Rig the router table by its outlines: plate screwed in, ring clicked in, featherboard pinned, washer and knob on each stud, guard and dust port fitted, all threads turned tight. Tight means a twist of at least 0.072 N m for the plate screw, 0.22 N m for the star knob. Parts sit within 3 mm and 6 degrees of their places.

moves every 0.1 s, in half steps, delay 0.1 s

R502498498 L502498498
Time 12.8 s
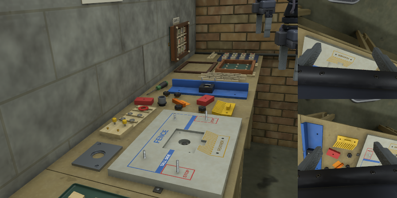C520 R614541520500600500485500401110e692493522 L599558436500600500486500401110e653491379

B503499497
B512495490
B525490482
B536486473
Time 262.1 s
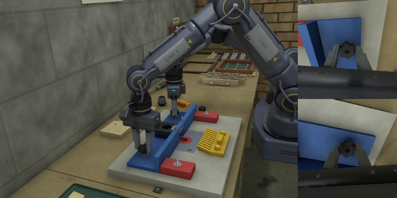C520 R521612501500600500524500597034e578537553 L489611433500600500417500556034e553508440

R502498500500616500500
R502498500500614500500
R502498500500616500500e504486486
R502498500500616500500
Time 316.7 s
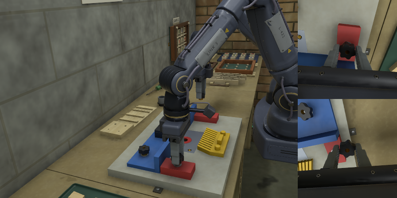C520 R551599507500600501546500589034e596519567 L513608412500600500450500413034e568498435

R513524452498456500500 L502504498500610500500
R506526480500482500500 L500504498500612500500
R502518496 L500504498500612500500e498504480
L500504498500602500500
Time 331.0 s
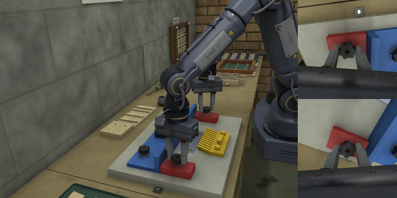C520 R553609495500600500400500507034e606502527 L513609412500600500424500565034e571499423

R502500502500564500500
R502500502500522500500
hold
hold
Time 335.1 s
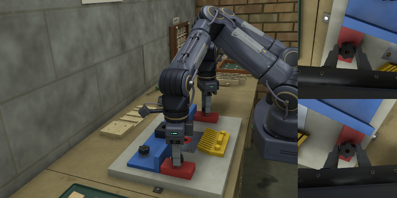C520 R552609495500600500493500600034e587528563 L513609412500600500522500598034e550522475

R504500500500572500500 L502498498500572500500e510478482
R504500500500606500500 L502498498500604502500
R504500500500616500500e512474482 L502498500500614500500
R504500500500618500500 L502498500500618500500
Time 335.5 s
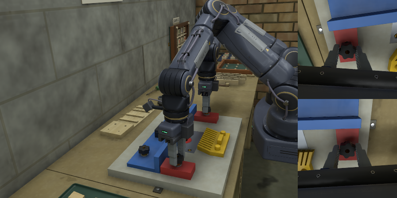C520 R552609496500600500549500587034e588524560 L513609412500600500571500571034e552517471

R504500500500616500500 L502498500500616500500e521462456
R504500498500616500500 L502498500502614500500
R502500498500618500500 L502498500502616500500
R502500498500616500500 L502498500502618500500e521472450
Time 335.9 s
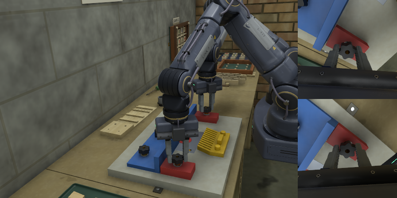C520 R553609496500600500598500518034e592518555 L513609412500600500600500491034e557508461

R502500498500614500500 L502498500502614500500
R502500498500616500500 L502498500502614500500
R502500498500618500500e512480474 L502498500502616500500
R500500498500614500500 L502498500500612500500
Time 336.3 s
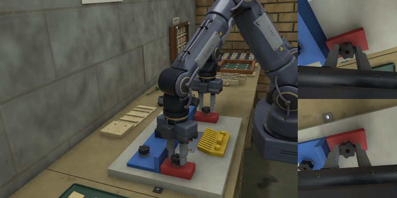C520 R553609496500600501577500436034e595512549 L513610412500600500556500417034e562502450

R500500498500614500500 L502498500500612500500e515490456
R500500500500618500500 L502498500500616498500
R500500500500616500500 L502498498500616498500
R500500500500614500500 L502498498500614500500
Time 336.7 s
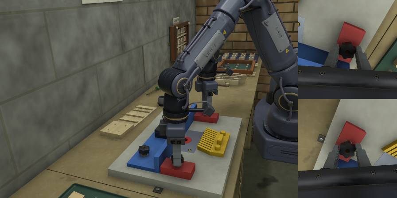C520 R553609495500600500501500400034e599507542 L513610412500600500474500403034e565500439

R500500500500616500500 L502498498500616500500e511496468
R500500502500614500500 L502498498500614500500
R500500502500618500500 L502498498500616500500
R500500502500616500500 L502498498500612500500
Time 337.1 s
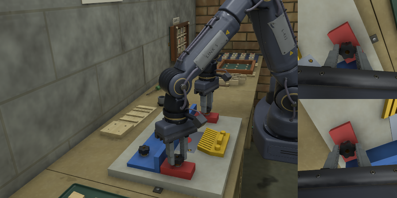C520 R553609495501600500424500435034e602504534 L513610412500600500409500458034e568499431

R500500502500616500500e513492466 L502498498500614500500
R502500502500614500500 L502498498500614500500
R502500502502616500500 L502498498500616500500
R502500502500588500500 L502498498500588500500
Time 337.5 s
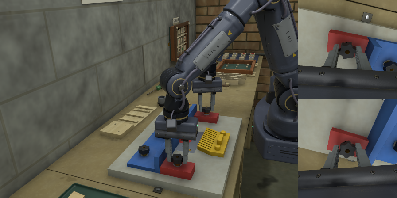C520 R553609495500600499401500517034e606501527 L513610412500600500409500542034e570499425

R502500502500544500500 L502498498500544500500
hold
hold
R502500502500500500510 L502498498500498500510
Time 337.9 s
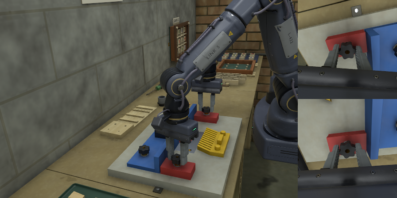C520 R553609495500600499411500546034e608501522 L513610412500600500427500568034e571499422

hold
hold
hold
L502498500
hold
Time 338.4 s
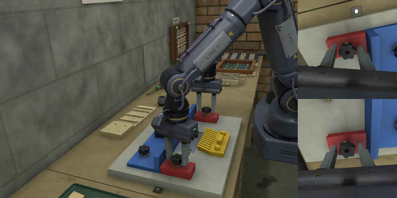C520 R552609495500600499411500546044e607501522 L513610412500600500426500568044e571499422

R504498502500492500500 L504498502500490500500
R504498502500452500500 L504498502500450500500e494500516
R502500500500408500500 L504498502500408500500
R502500500500390500500 L502498502500390500500
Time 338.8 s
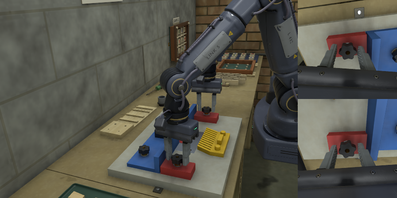C520 R553609495500600500405500531044e607501524 L513610411500600500416500554044e570499424

R502498500500384500500 L502498500500384500500
R502498500500386500500e481512544 L502498502500386500500e487502530
R504498502500384500500 L502498502500386500500
R502500502500386500500 L502498502500386500500
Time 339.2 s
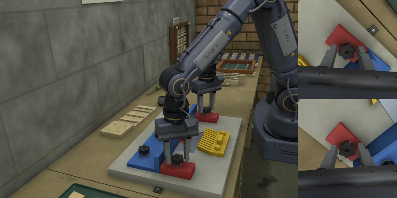C520 R553609495501600500414501448044e603503532 L513610412500600500404500472044e569499429

R502500500500384500500 L504498500500384500500
R502498500500386500500 L504498500500386500500e483506540
R504498502500386500500 L502498502500386500500
R504500502498386500500 L502498502500386500500
